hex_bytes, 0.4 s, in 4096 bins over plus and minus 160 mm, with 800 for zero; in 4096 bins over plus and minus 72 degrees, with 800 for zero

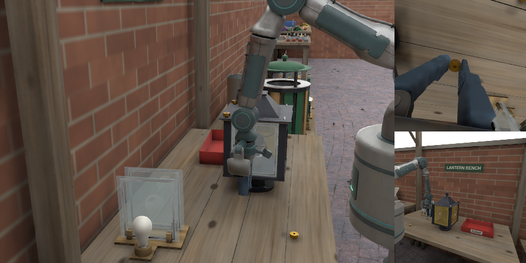R 146 598 1304, 0 100 0, -31 0 -95, 22. Base. Camera 684, 0 29 96, 100 1 0

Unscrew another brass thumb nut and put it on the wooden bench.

7E67FCAAD801805830CB7800800800
